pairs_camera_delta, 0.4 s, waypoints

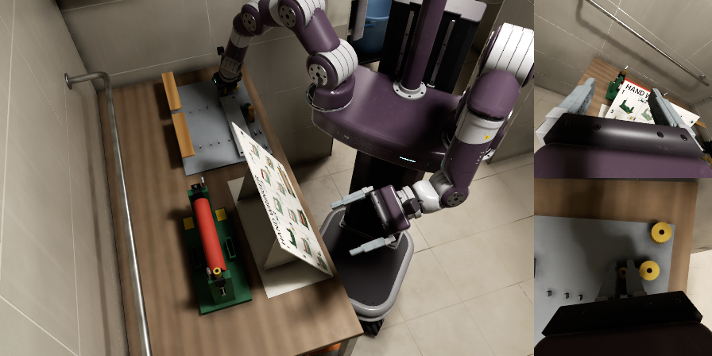R -163 -340 1686, -22 20 95, 85 -45 29, 16. L 168 106 949, -91 38 15, -33 -90 27, 94. Base. Camera 1170, -3 -60 -80

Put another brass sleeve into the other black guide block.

R: position x=-6 y=-3 z=-36 rotation rx=+0.0 ry=-0.7 rz=-1.5 grip=-4 | L: position x=+0 y=+0 z=+0 rotation rx=+0.1 ry=+0.0 rz=+0.0 | base forward=+0 left=+0 turn_left=+0.0
